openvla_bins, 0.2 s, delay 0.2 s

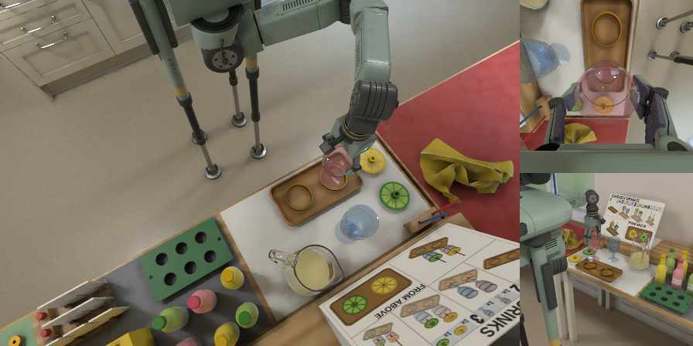R 208 -40 774, 1 38 93, -50 -80 33, 81. Base. Camera 905, -1 -37 -93

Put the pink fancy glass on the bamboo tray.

130 128 132 128 128 128 153 128 128 128
